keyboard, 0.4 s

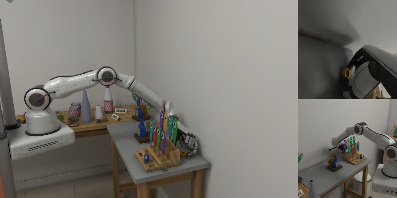R 192 572 1055, -19 86 -47, 91 -2 -40, 18, tips 24 39 154, 24 93 156, 9 63 90, -14 61 81, -31 59 74. Base. Camera 578, 0 23 97, 100 0 0

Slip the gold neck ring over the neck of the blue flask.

> a3 r55 w10 q2 l1 x15
